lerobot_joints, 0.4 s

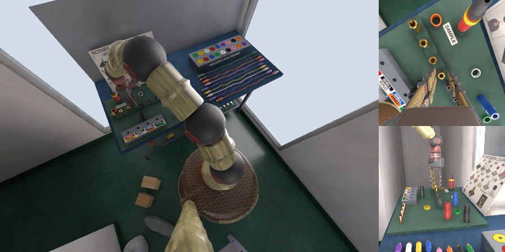R joints -19 35 21 77 0 47 -46, 667 225 942, 0 0 -100, 91 -42 0, 33. Torso joints 267. Camera 33 166 1735, 36 -20 -91, -48 -88 1
{"j1.pos": -19.4, "j2.pos": 35.0, "j3.pos": 20.6, "j4.pos": 77.0, "j5.pos": -0.1, "j6.pos": 47.2, "j7.pos": -46.0, "grip.pos": 25, "t1.pos": 266.6}

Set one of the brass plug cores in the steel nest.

{"j1.pos": -19.4, "j2.pos": 35.7, "j3.pos": 21.2, "j4.pos": 77.0, "j5.pos": -0.1, "j6.pos": 45.6, "j7.pos": -46.0, "grip.pos": 25, "t1.pos": 266.6}
